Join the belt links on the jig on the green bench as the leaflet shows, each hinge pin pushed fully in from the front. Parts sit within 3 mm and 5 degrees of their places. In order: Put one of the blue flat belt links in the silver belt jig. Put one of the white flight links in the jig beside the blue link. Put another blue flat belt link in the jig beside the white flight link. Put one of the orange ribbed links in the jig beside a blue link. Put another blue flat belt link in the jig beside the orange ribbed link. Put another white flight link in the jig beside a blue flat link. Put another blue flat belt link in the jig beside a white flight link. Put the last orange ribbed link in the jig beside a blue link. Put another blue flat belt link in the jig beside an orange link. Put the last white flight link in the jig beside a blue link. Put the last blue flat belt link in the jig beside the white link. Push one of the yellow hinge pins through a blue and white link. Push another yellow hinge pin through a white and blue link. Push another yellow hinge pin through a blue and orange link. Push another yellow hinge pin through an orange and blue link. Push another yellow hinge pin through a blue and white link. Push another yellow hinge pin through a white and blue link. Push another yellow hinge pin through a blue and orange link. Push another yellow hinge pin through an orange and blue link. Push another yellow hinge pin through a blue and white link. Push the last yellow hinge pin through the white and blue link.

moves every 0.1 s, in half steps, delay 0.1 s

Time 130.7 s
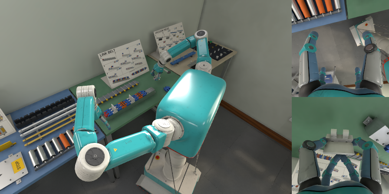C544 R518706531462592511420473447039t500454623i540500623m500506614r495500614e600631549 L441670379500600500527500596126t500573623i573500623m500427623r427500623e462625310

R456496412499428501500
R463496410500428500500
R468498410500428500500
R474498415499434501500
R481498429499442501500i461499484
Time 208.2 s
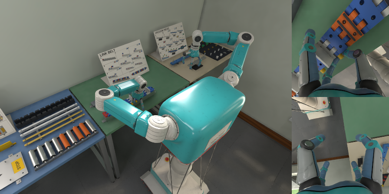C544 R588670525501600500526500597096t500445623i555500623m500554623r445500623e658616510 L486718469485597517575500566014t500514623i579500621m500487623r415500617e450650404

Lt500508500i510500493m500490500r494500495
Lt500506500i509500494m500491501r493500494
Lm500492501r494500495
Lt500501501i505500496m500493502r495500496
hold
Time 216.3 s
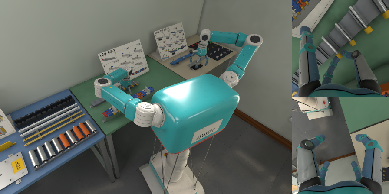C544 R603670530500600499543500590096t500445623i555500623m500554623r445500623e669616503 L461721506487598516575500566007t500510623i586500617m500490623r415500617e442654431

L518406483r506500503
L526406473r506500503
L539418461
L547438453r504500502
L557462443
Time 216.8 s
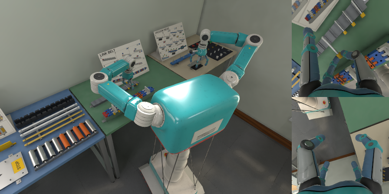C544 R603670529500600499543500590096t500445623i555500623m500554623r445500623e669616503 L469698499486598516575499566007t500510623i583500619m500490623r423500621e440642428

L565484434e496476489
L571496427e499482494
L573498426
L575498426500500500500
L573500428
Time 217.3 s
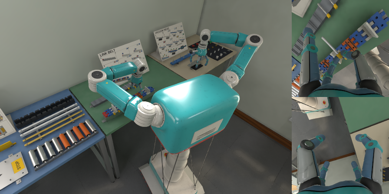C544 R603670529500600499543500590096t500445623i555500623m500554623r445500623e669616503 L486695481486598516575500566007t500510623i583500619m500490623r424500622e439637425

L568514433500500500500
L560532441
L549558451
L537576461
L524574474
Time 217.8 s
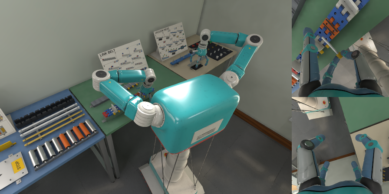C544 R603670529500600499543500590096t500445623i555500623m500554623r445500623e669616503 L502705466486598516575500566007t500510623i583500619m500490623r424500622e442640431

L513560488
L505540495
L501520496
L500506498
hold
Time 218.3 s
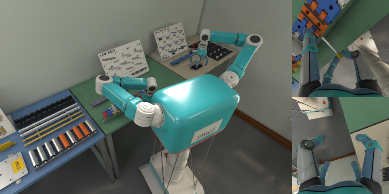C544 R603670530500600499543500590096t500445623i555500623m500554623r445500623e669616503 L504717463486598516575500566007t500510623i583500619m500490623r424500622e444650434

hold
hold
L498496502502498500500
L497496503
L494496507
L492496509
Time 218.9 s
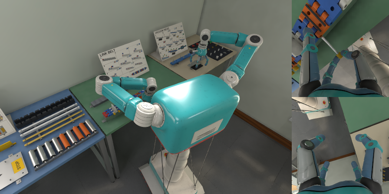C544 R603670529500600499543500590096t500445623i555500623m500554623r445500623e669616503 L504717464486598517574499567007t500510623i583500619m500490623r424500622e444650433

hold
L498498502
hold
hold
L495498505
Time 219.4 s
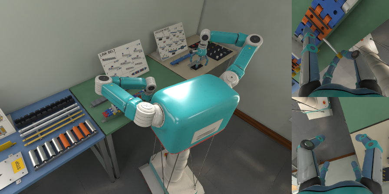C544 R603670529500600499543500590096t500445623i555500623m500554623r445500623e669616503 L503717465486598517574499567007t500510623i583500619m500490623r424500622e443650433

L487498514
L482498519
L479498522e493490492
L478498524
L478498524
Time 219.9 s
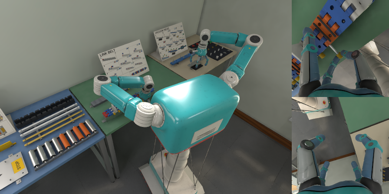C544 R603670529500600499543500590096t500445623i555500623m500554623r445500623e669616503 L499717470486598517574499567007t500510623i583500619m500490623r424500622e442649431

L479498522
L481498520t500489494i501500499m500514492
L489496514t500496499i501500500m500505498
Lt500501500m500499500
Lt500502500i501500499m500498500
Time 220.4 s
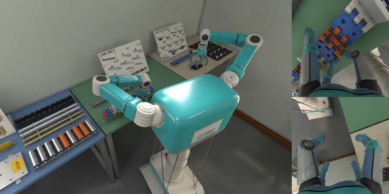C544 R603670530500600499543500590096t500445623i555500623m500554623r445500623e669616503 L494717475486598517574499567009t500511624i583500619m500489623r424500622e441648430

L500498500t500503499m500497499
Lt500504499i499500501m500496499
Lt500507500i506500496m500493500r490500495
Li510500493r488500494
Li506500495r488500493
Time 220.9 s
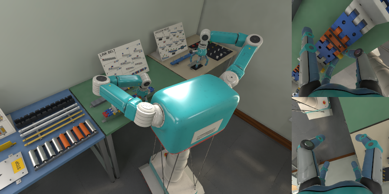C544 R603670529500600499543500590096t500445623i555500623m500554623r445500623e669616503 L494717475486598517574499567021t500517623i586500617m500483622r420500620e441648430

Lt500502500i508500493r489500492
Li505500496m500498501r491500493
Li506500495m500497501r492500494
hold
hold
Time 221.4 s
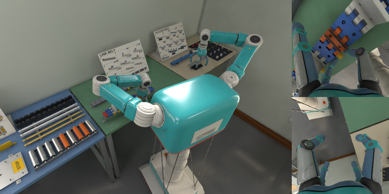C544 R603670529500600499543500590096t500445623i555500623m500554623r445500623e669616503 L494717475486598517574499567026t500520623i596500609m500481623r405500609e441648430

hold
Li502500498m500497501
hold
L503498497
L506496491
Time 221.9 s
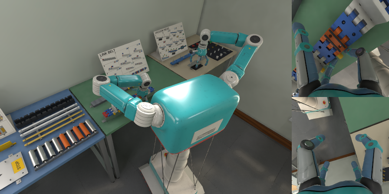C544 R603670530500600499543500590096t500445623i555500623m500554623r445500623e669616503 L494717475486598517574500567027t500520623i595500610m500480623r404500609e441648430

L506488489
L506474493
L497460505m500500499
L485452523m500501499
L470454545
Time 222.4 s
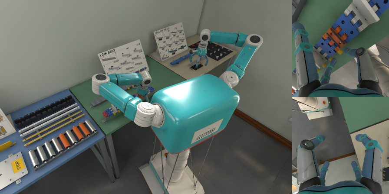C544 R603670529500600499543500590096t500445623i555500623m500554623r445500623e669616503 L494711475486598517574499567029t500520623i595500610m500478623r404500609e441646430

L457460564m500501500
L448470579498500500500
L445482584
L444492586
L445496584
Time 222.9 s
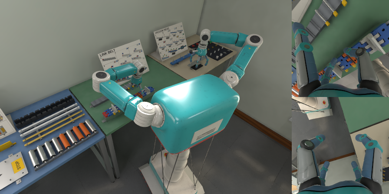C544 R603670530500600500543500590096t500445623i555500623m500554623r445500623e669616503 L482704494486598515574500567028t500520623i595500610m500479623r404500609e442642431

L451498575
L460500561
L470514545
L479538530
L488556520500502500500
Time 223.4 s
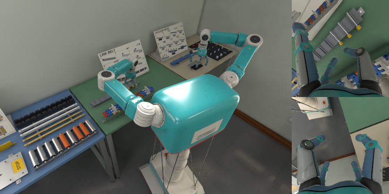C544 R603670530500600500543500590096t500445623i555500623m500554623r445500623e669616503 L471707511486598516574500567028t500520623i595500610m500479623r404500609e447645437

L492566510
L497556505
L500534500
L500514498
hold
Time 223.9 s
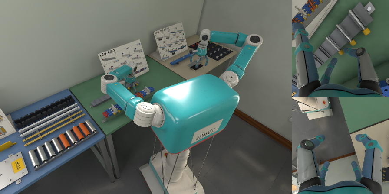C544 R603670530500600499543500590096t500445623i555500623m500554623r445500623e669616503 L469720514487598515575500566028t500520623i595500610m500479623r404500609e449653439

hold
hold
L503504497
L503512495
L503520495
L501520496t500496500i502500498m500504500
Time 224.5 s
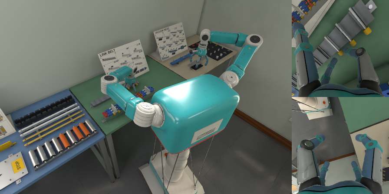C544 R603670530500600499543500590096t500445623i555500623m500554623r445500623e669616503 L469722513486598516575500566028t500520623i595500610m500479623r404500609e449655439

L500512500t500495500m500505500
L500502502t500495500m500505500
Lt500495500i502500498m500505500
Lt500495500m500505500
Lt500495500m500505500
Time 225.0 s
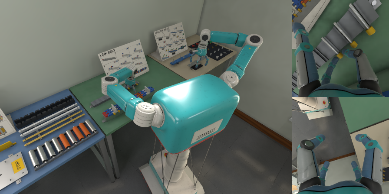C544 R603670530500600499543500590096t500445623i555500623m500554623r445500623e669616503 L469725514486598515575500566017t500515623i594500610m500484623r404500609e450657439

Lt500495500m500505500
Lt500499500
Lt500495497i502500498m500508496
Lt500490493i499500501m500516490r503500503
Lt500486491i496500503m500520486r506500505
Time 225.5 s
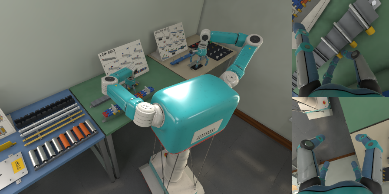C544 R603670530500600499543500590096t500445623i555500623m500554623r445500623e669616503 L469725514486598516575500566010t500511624i594500611m500488624r404500609e450657439

Li494500504m500519488r506500505
Li494500504r506500504
L500494498i494500504r505500504
L500482498i494500504r506500504
L500464498i494500503r506500504
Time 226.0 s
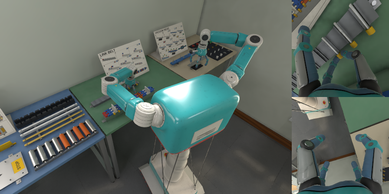C544 R603670530500600499543500590096t500445623i555500623m500554623r445500623e669616503 L469725514486598515575500566007t500510623i587500616m500490623r411500615e450656439

L503438495i494500503
L508418490i494500503r505500503
L518404481i495500503r504500502
L529404471
L537418461i497500501r503500501e491448486
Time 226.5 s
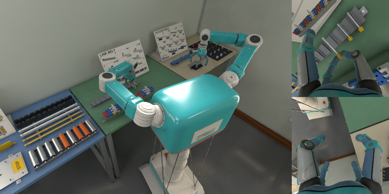C544 R603670530500600499543500590096t500445623i555500623m500554623r445500623e669616503 L471709512487598516575500566007t500510623i578500621m500490623r419500619e447647437

L546436451r503500501e491452484
L556464440r503500502e493468486
L566488432e492484488
L571494427500500500500e495490493
L571496425
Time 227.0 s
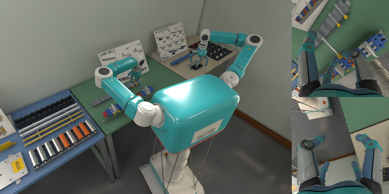C544 R603670530500600499543500590096t500445623i555500623m500554623r445500623e669616503 L484695498486598516575500566007t500510623i575500622m500490623r423500621e445637433

L571498425r499500499
L573500426500500500500
L568514431
L558532439r501500500
L547558451
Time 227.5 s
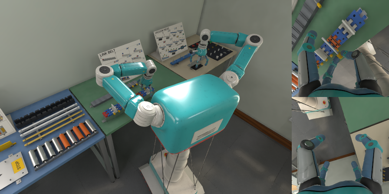C544 R603670529500600499543500590096t500445623i555500623m500554623r445500623e669616503 L503696479486598516575500566007t500510623i575500622m500490623r422500621e447636435

L537576463
L524576474
L513562486
L506540493
L501520496
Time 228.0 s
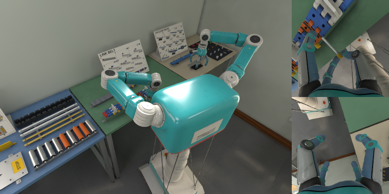C544 R603670530500600499543500590096t500445623i555500623m500554623r445500623e669616503 L511714470486598516575500566007t500510623i575500622m500490623r424500622e451647441

hold
hold
hold
L497496503502498500500
L494496507
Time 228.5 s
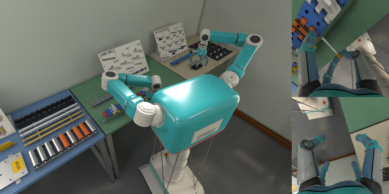C544 R603670529500600499543500590096t500445623i555500623m500554623r445500623e669616503 L512717470486598516575500566007t500510623i575500622m500490623r424500622e451649441

L492496509
L492498509
L494498507
hold
hold
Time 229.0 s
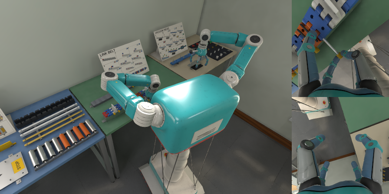C544 R603670529500600499543500590096t500445623i555500623m500554623r445500623e669616503 L510717472486598517574500567007t500510623i575500622m500490623r424500622e450649440

hold
L495498505
L487498514
L482498519
L479498522
L478498524
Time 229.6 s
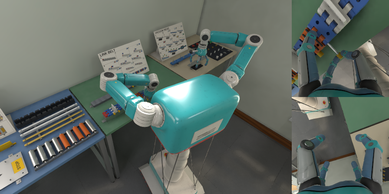C544 R603670529500600499543500590096t500445623i555500623m500554623r445500623e669616503 L507717475486598517574500567007t500510623i575500622m500490623r424500622e449648439

L478498524
L479496522
L482496519t500490494m500514492r501500500
L489498512t500496499m500505498r501500500
Lt500501500m500499500r499500500
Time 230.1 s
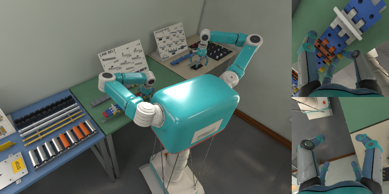C544 R603670529500600499543500590096t500445623i555500623m500554623r445500623e669616503 L501717481486598517574500567008t500510623i575500622m500489623r425500622e447648437

L500498500500500502500t500502500m500498500r499500500
Lt500503499m500497499
L500498500t500504500m500496500
Lt500508500i509500495m500492500r490500495
Lt500509500i514500492r488500493
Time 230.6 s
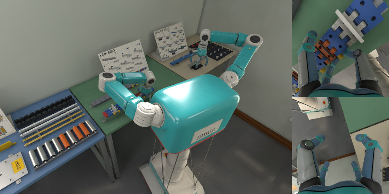C544 R603670530500600499543500590096t500445623i555500623m500554623r445500623e669616503 L501717482485598516574500567016t500514623i575500622m500485623r423500621e447648437

Lt500508500m500494500r486500491
Lt500506501i513500492m500496501r489500491
Li509500494m500496501r491500493
hold
Lt500501500i503500497
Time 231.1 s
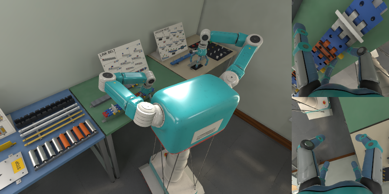C544 R603670529500600499543500590096t500445623i555500623m500554623r445500623e669616503 L501717482485598516574500567031t500524623i594500610m500480623r406500610e448648438

Lt500499500
L503498497
L506494491t500498500i503500497e500494500
L508486490t500498500i503500497m500498501e500488500
L506474493t500498500e500482500
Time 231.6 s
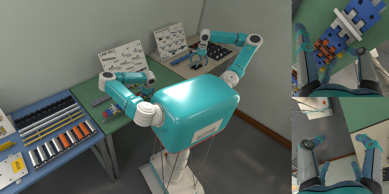C544 R603670530500600500543500590096t500445623i555500623m500554623r445500623e669616503 L502717481485598516574500567031t500522623i593500611m500478623r404500609e448648438

L494460507m500501500
L481446520t500499500m500502500
L464442541
L452448561
L443464576
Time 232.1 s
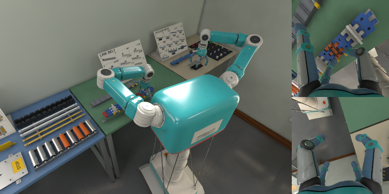C544 R603670529500600500543500590096t500445623i555500623m500554623r445500623e669617503 L497705487485598516574500567028t500520623i593500611m500479624r404500609e447641436

L441480585
L442498588
L442512588500500500500
L450532581
L460550571500502498500
